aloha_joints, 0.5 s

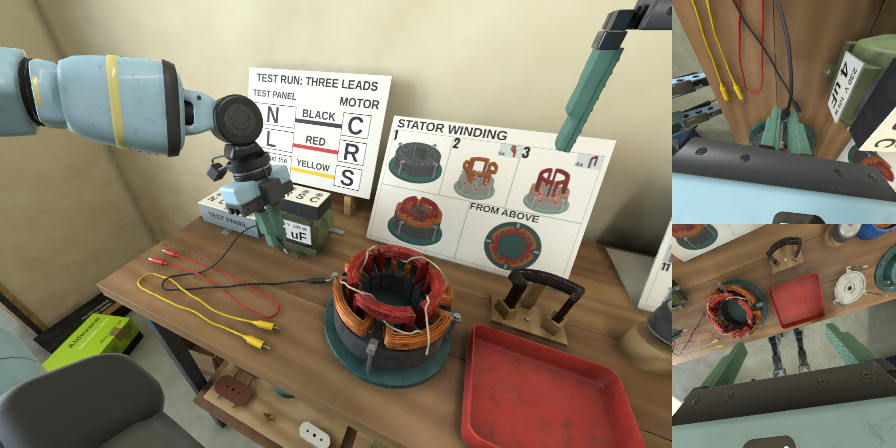R joints 162 13 -99 67 -53 106 -124, 507 -74 361, 0 0 -100, 0 -100 0, 110. L joints -10 126 34 101 128 -69 109, 494 336 119, -2 -25 -97, 99 -12 1, 11. Torso joints 358. Base. Camera 207 43 435, 70 40 -59, 50 -87 0
[-0.170, 2.191, 0.595, 1.769, 2.242, -1.200, 1.895, 0.10, 2.825, 0.233, -1.729, 1.166, -0.924, 1.858, -2.169, 1.00, 0.358, 0.000, 0.000, 0.000]

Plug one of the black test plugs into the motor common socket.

[-0.092, 2.348, 0.625, 1.799, 1.965, -1.294, 1.540, 0.00, 2.825, 0.232, -1.729, 1.166, -0.924, 1.858, -2.169, 1.00, 0.358, 0.000, 0.000, 0.000]
